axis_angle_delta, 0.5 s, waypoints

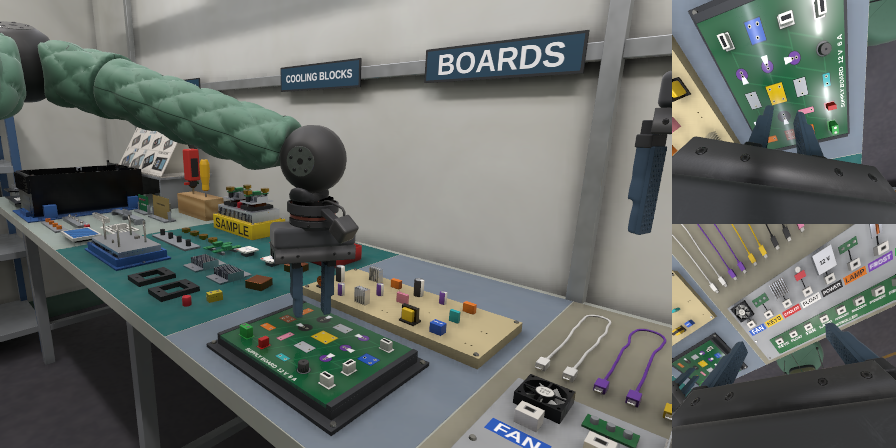R 741 7 230, 0 0 -100, 0 -100 0, 110. L 579 390 53, -1 0 -100, -98 22 1, 30. Camera 332 -116 308, 48 85 -23, 87 -49 1

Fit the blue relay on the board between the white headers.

right position: -0.1 0.1 0.1
left position: 13.5 -5.8 -0.1; rotation: 0.00 -0.01 -1.00 47.4
